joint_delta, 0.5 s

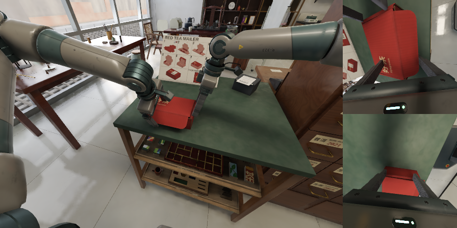R joints 114 18 -107 91 -64 70 -18, 616 6 76, 2 19 -98, -100 9 0, 96. L joints 121 41 -116 131 74 -68 -2, 572 171 52, 48 -4 -88, -87 8 -48, 120. Torso joints 518. Base. Head 13 41. Camera 135 19 432, 74 17 -65, 22 -98 0

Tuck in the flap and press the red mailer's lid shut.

R495495492503492497501501 L498501500509477496515499 B500500500 E501500
